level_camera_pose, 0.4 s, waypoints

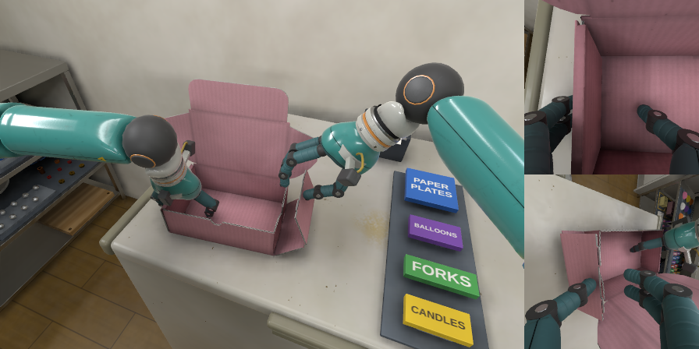R 63 357 366, -59 79 15, -77 -61 18, 34, tips 0 -28 146, 12 23 146, -12 23 147. L -149 466 411, 3 95 32, 96 7 -28, 65, tips 0 41 145, 12 -41 147, -12 -41 146. Base. Camera 1269, 0 68 74, 100 0 0
R516589342441579515423439518034t500500500i500500500m500500500 L463617353503595532596507472065t500500500i500500500m500500500 B500500500

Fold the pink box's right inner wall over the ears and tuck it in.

R517589342441578519423438515020t500510497i500495499m500495499 L462619353500595532595510472073t500508501
